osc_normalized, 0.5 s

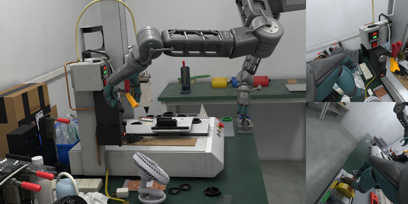R 210 -156 66, 12 15 -98, -46 88 8, 2, tips 16 34 124, 16 58 126, 7 44 67, -10 42 59. L 230 690 367, 16 -29 -94, -88 -48 0, 60, tips 15 -9 125, 21 -84 125, 5 -84 125, -13 -85 122. Base. Camera -540 1524 629, 60 -76 -24, -79 -61 -7

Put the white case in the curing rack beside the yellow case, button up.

[-0.012, -0.014, -0.019, 0.027, -0.065, 0.003, 1.00, -0.014, 0.000, 0.005, 0.000, 0.000, 0.000, 0.000, 0.000, 0.000, 0.000, 0.000, 0.000, 0.000, 0.000, 0.000, 0.000, 0.000, 0.000, -0.25, 0.000, 0.000, 0.000, 0.000, 0.000, 0.000, 0.000, 0.000, 0.000, 0.000, 0.000, 0.000, 0.000, 0.000, 0.000]
